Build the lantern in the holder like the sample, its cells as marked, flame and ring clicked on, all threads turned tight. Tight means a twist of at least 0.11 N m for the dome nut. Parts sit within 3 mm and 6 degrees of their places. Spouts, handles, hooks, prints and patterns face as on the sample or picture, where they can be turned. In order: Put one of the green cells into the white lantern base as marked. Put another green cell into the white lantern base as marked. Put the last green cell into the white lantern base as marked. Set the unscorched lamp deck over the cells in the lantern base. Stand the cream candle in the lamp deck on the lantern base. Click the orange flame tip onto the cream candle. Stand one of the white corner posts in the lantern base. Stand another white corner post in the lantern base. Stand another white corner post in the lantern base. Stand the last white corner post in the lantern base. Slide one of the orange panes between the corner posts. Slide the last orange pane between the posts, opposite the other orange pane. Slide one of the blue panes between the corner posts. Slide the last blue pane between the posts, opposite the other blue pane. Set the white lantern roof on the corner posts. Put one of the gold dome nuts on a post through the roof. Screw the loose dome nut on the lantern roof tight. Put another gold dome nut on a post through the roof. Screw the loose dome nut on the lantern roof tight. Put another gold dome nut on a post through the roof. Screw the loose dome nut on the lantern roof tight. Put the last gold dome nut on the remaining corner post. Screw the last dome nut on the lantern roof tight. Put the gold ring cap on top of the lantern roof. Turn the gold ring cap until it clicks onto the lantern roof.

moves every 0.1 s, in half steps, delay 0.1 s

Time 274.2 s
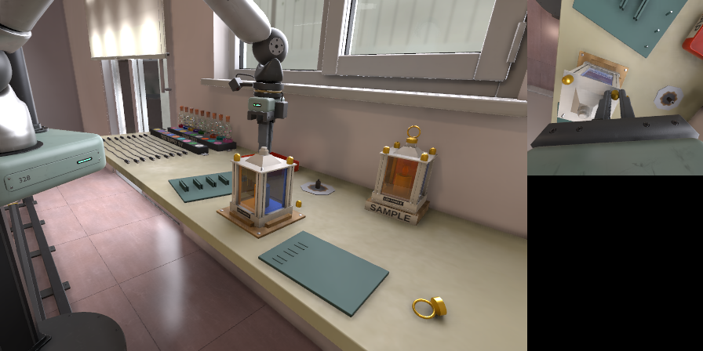C520 R503544415500600500548500588014e432434392

R500500500500610498500
R500500500500608500500
R500500500500608500500
R500500500500610500500
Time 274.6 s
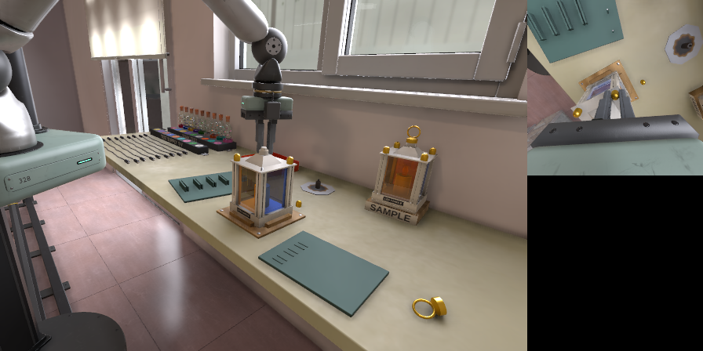C520 R503544415500600500597500523014e431433399

R500500500500610500500e496500539
R500500500500610500500
R500500500500610500500
R500500500500608500500
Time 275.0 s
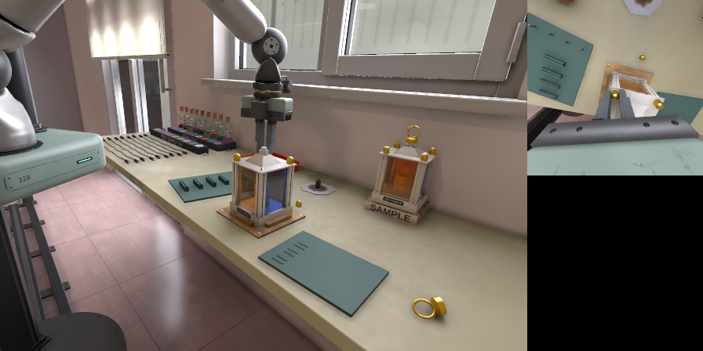C520 R503544415500600500576500435014e429433409

R500500500500608500500
R500500500500610500500e494510539
R500500500500610500500
R500500500500610500500
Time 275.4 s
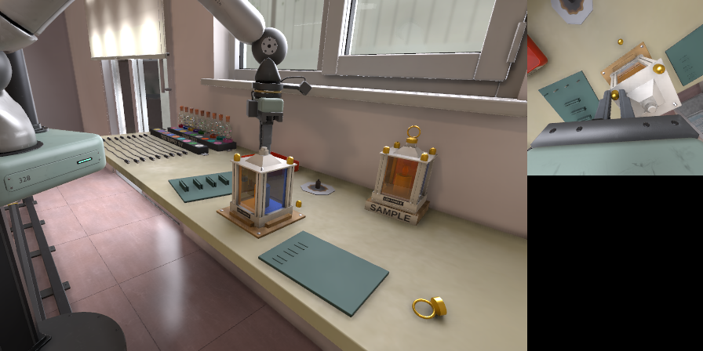C520 R503544415500600500513500401014e428434415

R500500500500610500500
R500500500500608500500
R500500500500608500500
R500500500500610500500e496516541
